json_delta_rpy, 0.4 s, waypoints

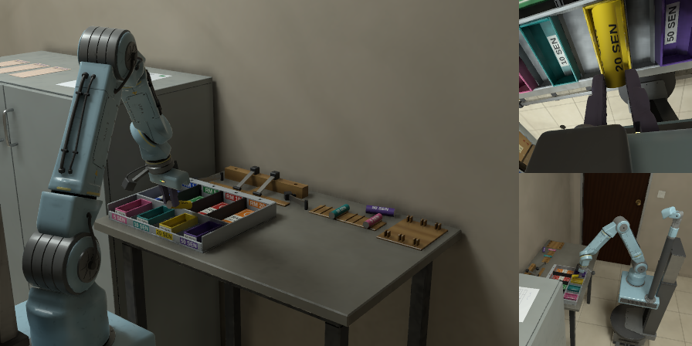R 503 185 99, 20 -1 -98, -2 -100 0, 20. Base. Camera -616 -1030 724, 73 60 -32, 63 -78 -1

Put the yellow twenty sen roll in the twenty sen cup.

{"arm": {"position": {"x": -2.4, "y": 1.4, "z": -3.2}, "rotation": {"roll": 0.1, "pitch": 0.4, "yaw": 0.0}, "grip": 0.00}}
